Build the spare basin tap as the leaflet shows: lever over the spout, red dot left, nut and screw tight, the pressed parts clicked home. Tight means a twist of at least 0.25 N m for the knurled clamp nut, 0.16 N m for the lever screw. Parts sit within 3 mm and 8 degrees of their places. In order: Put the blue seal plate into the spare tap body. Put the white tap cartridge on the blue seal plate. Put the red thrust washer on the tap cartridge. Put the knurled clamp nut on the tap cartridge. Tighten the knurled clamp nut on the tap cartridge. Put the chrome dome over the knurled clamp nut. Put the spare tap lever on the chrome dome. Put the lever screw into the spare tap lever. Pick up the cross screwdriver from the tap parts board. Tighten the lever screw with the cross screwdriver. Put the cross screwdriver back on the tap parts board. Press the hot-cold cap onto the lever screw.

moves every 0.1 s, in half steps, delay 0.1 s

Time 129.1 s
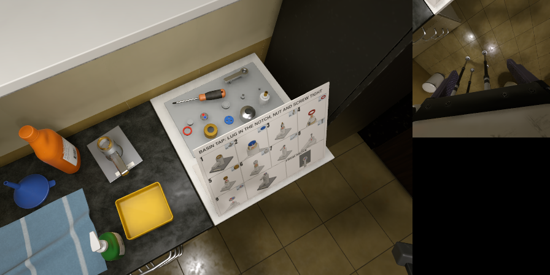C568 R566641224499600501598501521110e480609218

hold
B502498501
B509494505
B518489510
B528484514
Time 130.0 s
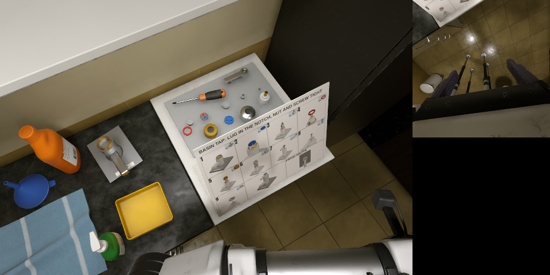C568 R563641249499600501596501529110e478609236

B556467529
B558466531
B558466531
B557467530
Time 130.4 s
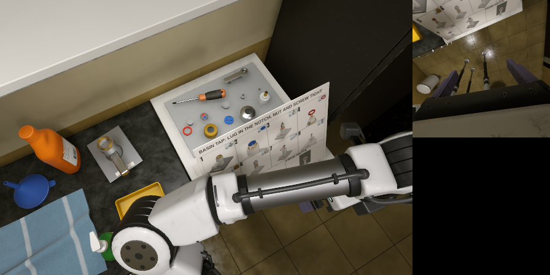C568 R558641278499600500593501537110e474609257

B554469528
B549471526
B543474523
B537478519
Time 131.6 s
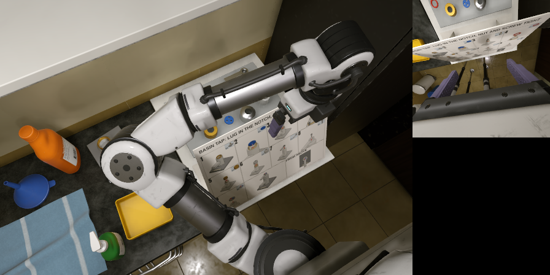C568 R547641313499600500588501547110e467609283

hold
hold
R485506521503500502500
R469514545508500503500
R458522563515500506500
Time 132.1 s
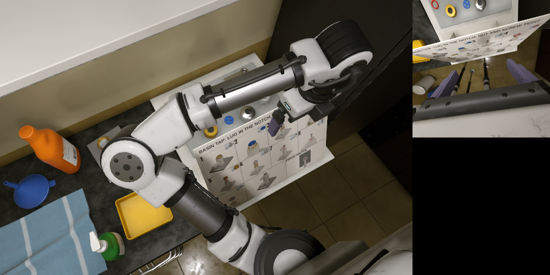C568 R545642316498600502588501547110e466611283

R450530575520500510500
R448536576520500510500
R448544574516498509500e482524491
R450552567511498506500e483526492
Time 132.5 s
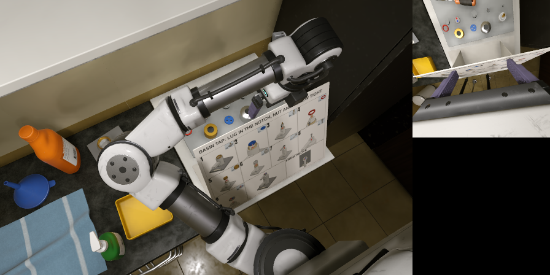C568 R534648332492599515588500547110e462616282

R452558561503500500500e481540499
R454564555494500495500e484548505
R457568551486500492500e489550512
R461570549483500490500e494546515
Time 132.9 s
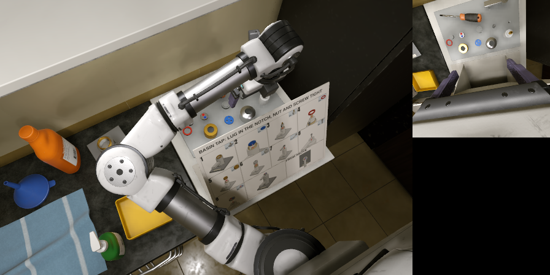C568 R524661344493599513588500548110e459626283

R464566545480502490500e500518510
R468552536486500492500e502506507
R477536528492500494500e499512504
R486520515
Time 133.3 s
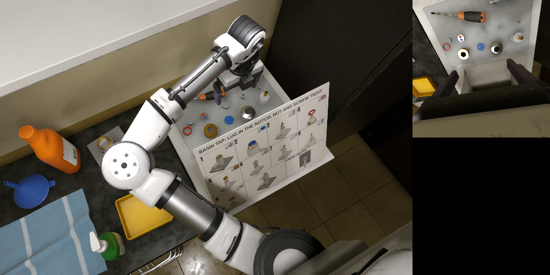C568 R516674353499600501588500548110e459630285

hold
R500500500
hold
R500504500500502500460
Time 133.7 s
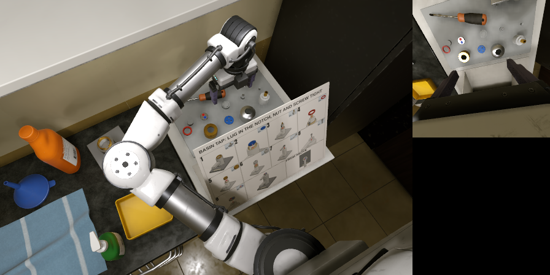C568 R515676354500600500588500547110e459631285

R502522501500518500460
R502544501500536500460
R502564501500558500460
R502578501502576501460e495548506
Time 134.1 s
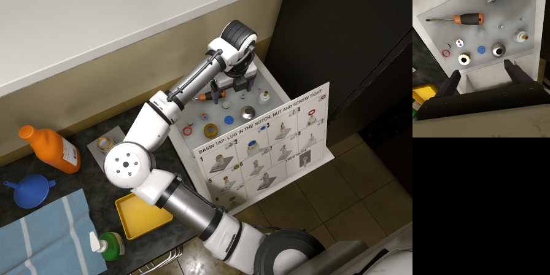C568 R515682354500600500595500530085e458637286

R503584502503586500500e495550504
R502582501501590498500e496550502
R502582501500588500500e496546499
R502580501503578500500e499544502
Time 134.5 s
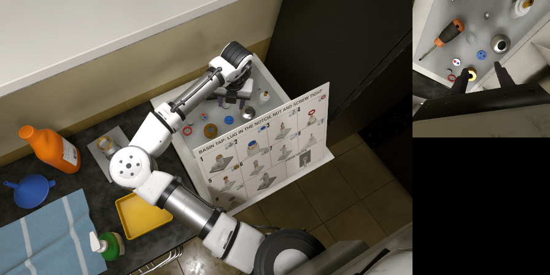C568 R515700355500600500594500466052e457648287

R502566501503556500500e497534500
R500548500500534500500
R500526500500516500500
R500506500
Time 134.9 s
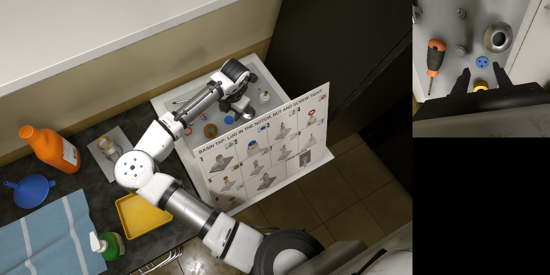C568 R516713355500600500575500434052e457653287

hold
R500500500500500500500
R500500500
hold
Re502462504
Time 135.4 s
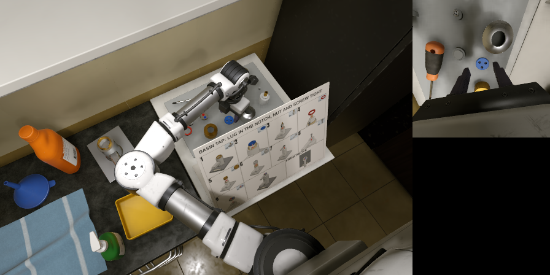C568 R516713355500600500575500433052e457653287

R502500501e505428504
Re511396506
R502498501e515404504
R503500500e519422504
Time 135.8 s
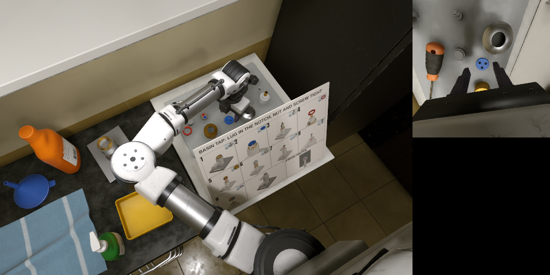C568 R516713355500600500575500434052e459637287

R503500500500502500500e525422506
Re530424507
Re534424505
R503500500e537432507
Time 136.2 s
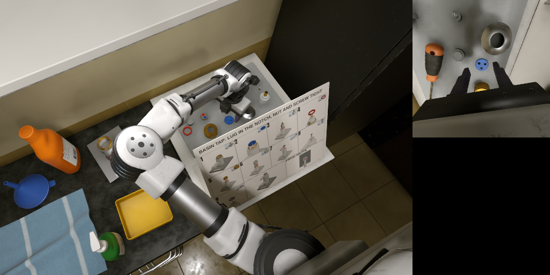C568 R516713355500600500574500433052e465620289

Re540438507
Re531456505
hold
hold
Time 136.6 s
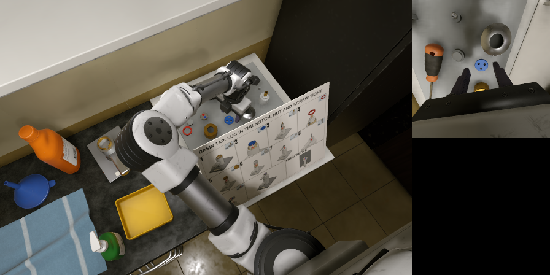C568 R516713355500600500575500433052e471611290

hold
R500502500
R498506499
R497510498e488516499
R495510496e484524498
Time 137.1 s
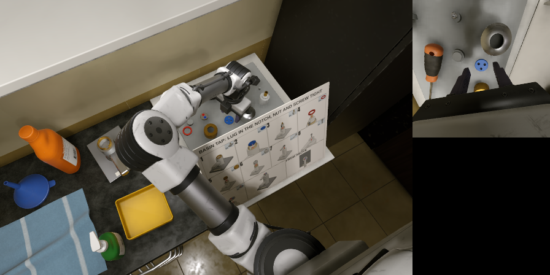C568 R515714354500600500575500433052e470613290

R495510496e484524498
R497510498e489524502
R500510500e490524503
R500512500e490520500
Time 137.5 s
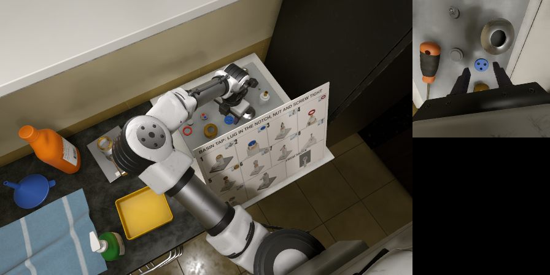C568 R515716354500600500574500433052e467618290

R500510500e490522500
R500510500e490526503
R500510500e490522500
R500510500e490524500
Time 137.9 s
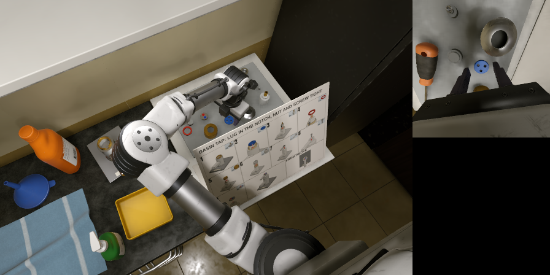C568 R515718354500600500574500433052e465622290

R500510500e492524501
R500512500
R500512500
R500510500
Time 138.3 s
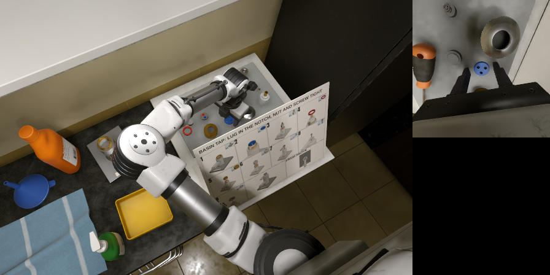C568 R515721354500600500574500433052e464626290

R500500500
hold
hold
hold
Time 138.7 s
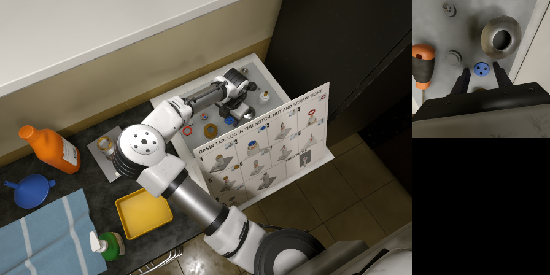C568 R515721354500600500574500433052e464626290

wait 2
R498498499
R497498498498498499460
R498498499498498499460
R500500500500500500460
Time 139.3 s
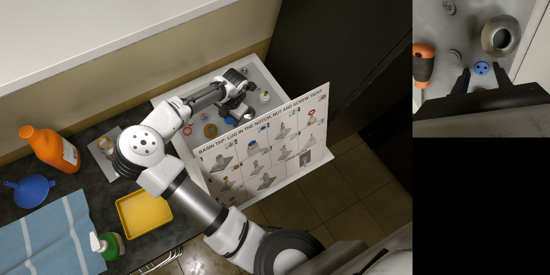C568 R515721354500600499575499434052e463626290

R500500500
hold
hold
R500500500500500500460
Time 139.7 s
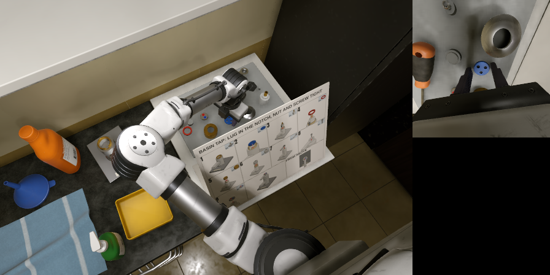C568 R515720354500600500575500434034e463626290

R500500500500500500490
R500500500500500500490
R500500500500500500490
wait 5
R500476500
R498448499e492492484
R492420497500508500500e485490474
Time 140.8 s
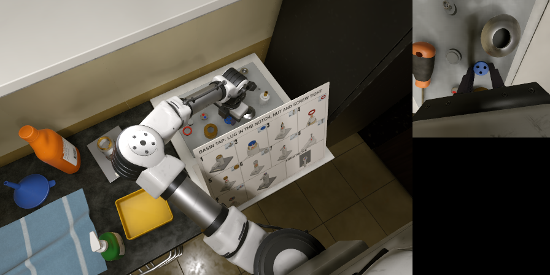C568 R515717354500600500575500434033e462625288

R482406494500516500500e479492465
R448418486500522500500e466504448
R413442476500524500500e460506430
R391466472500526500500e460502420
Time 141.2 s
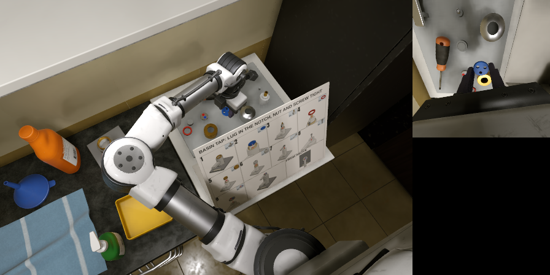C568 R507700351500600500566500425033e456624276

R388480469500528500500e466502422
R387484468500528500500e470506426
R385484470500528500500e475508429
R385484470500528500500e480508433
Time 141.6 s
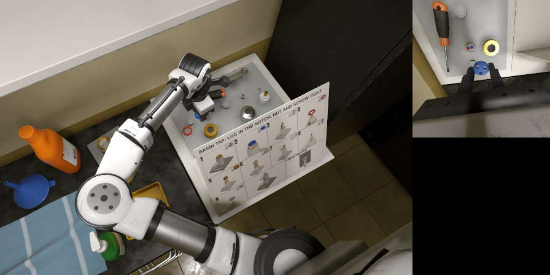C568 R483695345500600500549500413033e449626260

R387486468500528500500e485506439
R387486468502528501500e487508443
R387484468502528501500e490510450
R385484470500528500500e493510460
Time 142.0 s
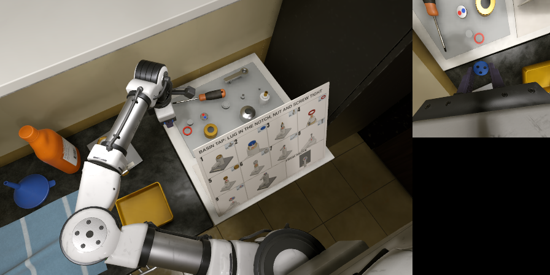C568 R459691338500600500530500405033e446628247

R387488468500526500500e495510466
R388492469502526501500e495512469
R388494469502524501500e495514479
R393496470500522500500e497512488
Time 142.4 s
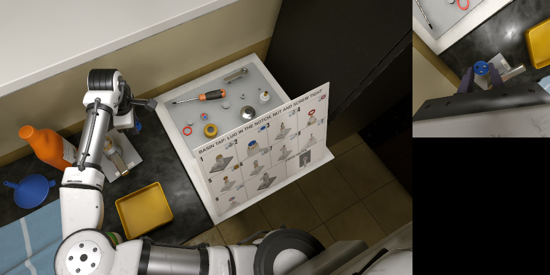C568 R434688331501600500510500401033e445630241

R401502472499518502500e496514495
R430514480500514503500e497514498
R462522491502508501500
R484516498
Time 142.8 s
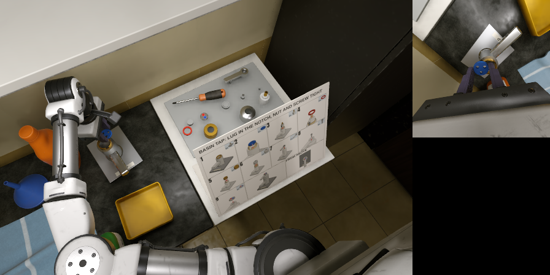C568 R416690325500600500498500400033e444634240

hold
hold
hold
hold
R500500497500504500500
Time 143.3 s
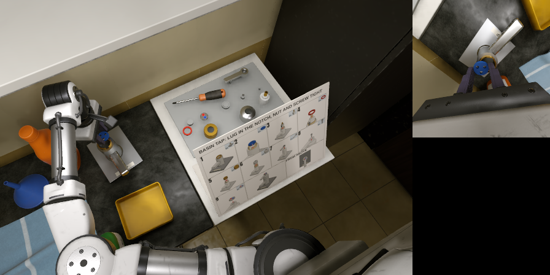C568 R415691325500600500498500400033e444634240

R500502493500510500500
R500504490500512500500
R497506490500514500500
R497506490500514500500
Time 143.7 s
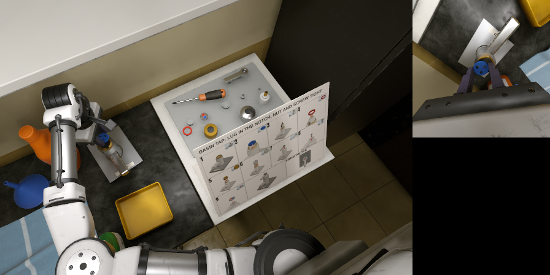C568 R414692323500600500489500401033e444635239

R498504489500514500500
R500504490500514500500
R500506493500510500500
R500508497
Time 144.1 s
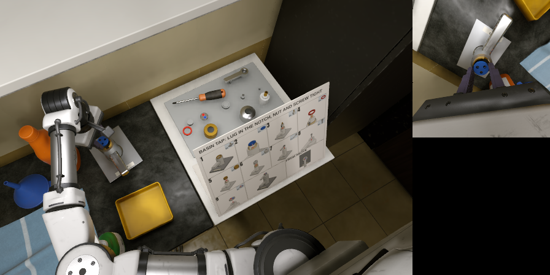C568 R414693321500600500480500402033e444636237

R498508499
R500508500
R500508500
R500508500
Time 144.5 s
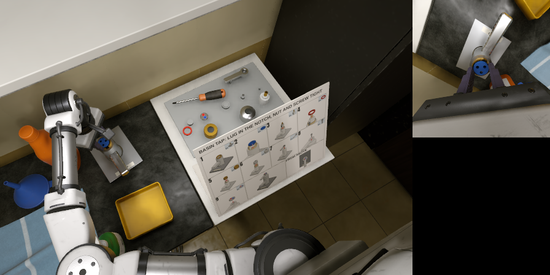C568 R414695321500600500480500402033e444637237

R500500500
hold
hold
hold
hold
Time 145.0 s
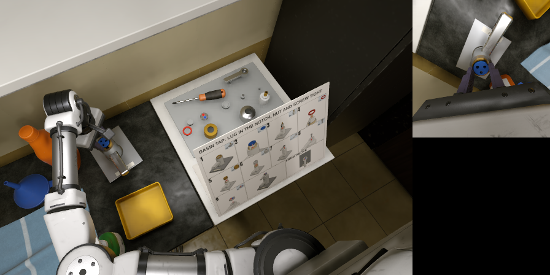C568 R414695321500600500480500402033e444637237

hold
R500500500500500500510
R500500500500500500509
hold
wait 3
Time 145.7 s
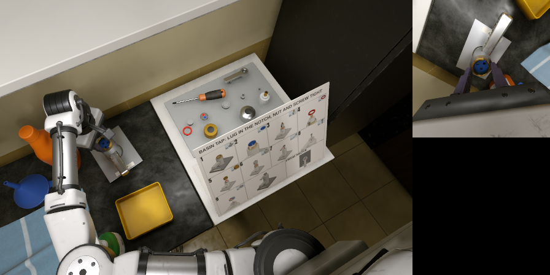C568 R414695321500600500480500402042e444637237

hold
hold
R506478502500504500512
R520460507500510500500
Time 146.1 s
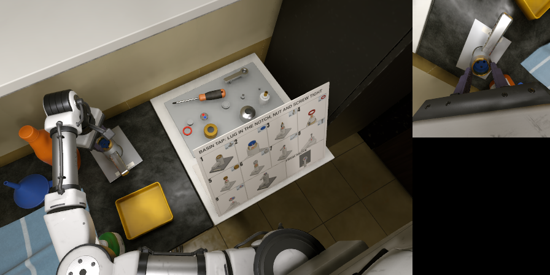C568 R414694321500600499479499402042e444636237

R555466520502518501500
R588484533502526501500e502484514
R606496541500532500500e503484522
R611496542500536500500e502492531
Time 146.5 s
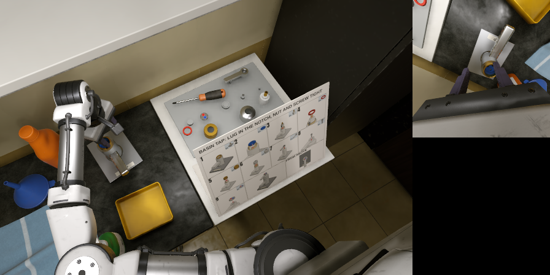C568 R428688327499600500464500407054e444633239

R611492542500538500500e503496537
R612490541500540500500e504496545
R613490542500540500500e506496549
R612490543501542498500e508494556
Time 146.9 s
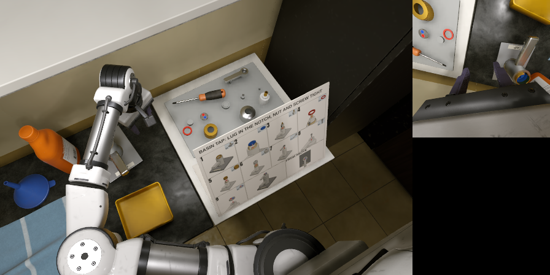C568 R452687336499600500439499421054e445632248

R611490542501544498500e512494561
R612490541501544498500e516494569
R613490542500542500500e520498574
R612490543500542500500e524498578
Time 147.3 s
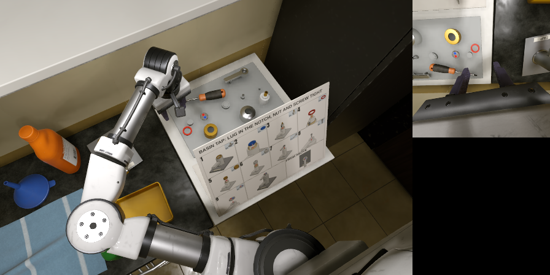C568 R477685346499600500417500444054e448630263

R611492542501544498500e529500579
R611490542501544498500e535498581
R612490541501544498500e541498583
R613490542500542500500e546498582
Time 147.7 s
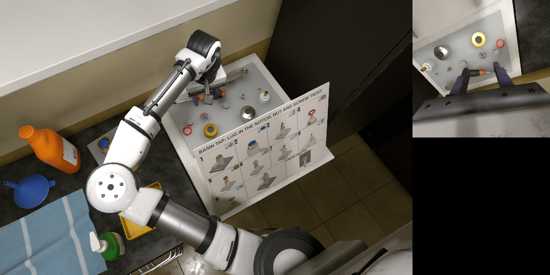C568 R501683355500600500403500474054e456630280

R611492542500540500500e554498582
R611492542500538500500e562500584
R612490541500538497500e568502580
R612492541501536498500e571500572
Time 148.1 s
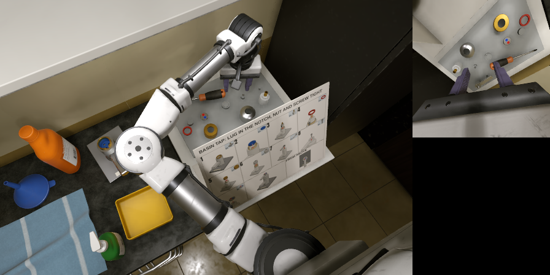C568 R525681364499600500400499504054e469630298

R606502539501534498500e573502566
R592514533501530498500
R558528523501518498500
R524538511500508500500
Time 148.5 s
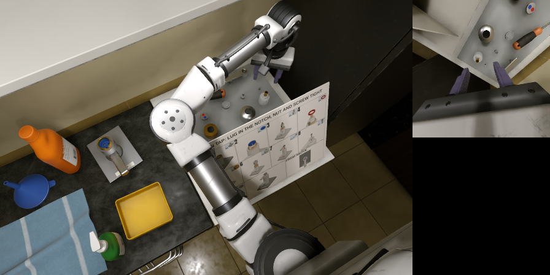C568 R547682372500600500404500528054e483632310

R506526502
hold
hold
hold
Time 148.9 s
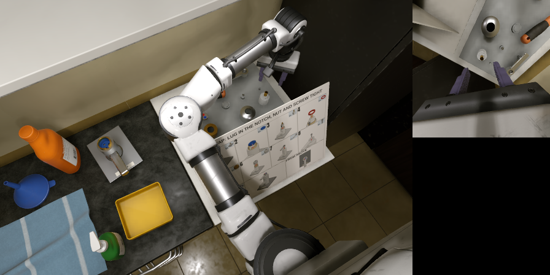C568 R548686373500600500404500530054e483634311

Re500490497
Re504470495
R500500500e508444489
R503500500e514436488
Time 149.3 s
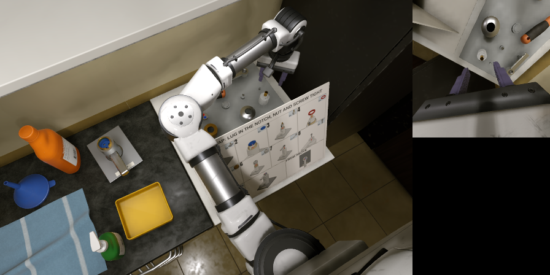C568 R548686373500600500404500529054e484628310

Re518434486
Re521436485
R503500500e525438486
Re525446486
